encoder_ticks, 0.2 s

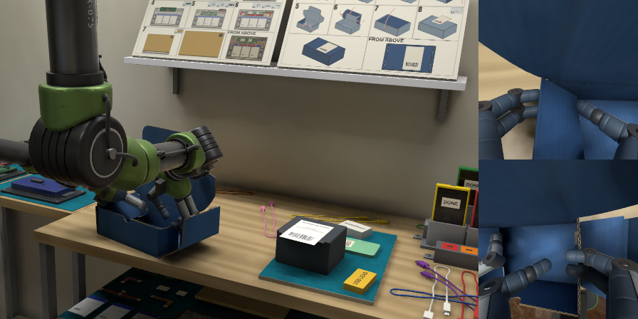R joints -8 -6 91 53 -71 82, 463 -57 877, 23 20 -95, 1 -98 -21, 18, tips 0 -18 130, 12 17 130, -12 17 131. L joints -5 -10 82 69 -49 32, 516 97 853, 73 -14 -67, -13 -99 7, 44, tips 0 32 129, 12 -30 131, -12 -28 130. Torso joints 774. Base. Camera -387 -789 1308, 81 53 -24, 56 -83 5
1954,1980,3089,2648,1242,2986,18,0,-18,130,12,17,130,-12,17,131,1994,1931,2980,2830,1494,2414,44,0,32,129,12,-30,131,-12,-28,130,774,0,0,2048

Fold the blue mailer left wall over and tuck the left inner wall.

1961,1985,3061,2664,1243,2968,25,0,-18,130,12,28,136,-12,21,133,2003,1931,2976,2835,1491,2399,11,0,10,117,12,-14,124,-12,-14,124,773,0,0,2048
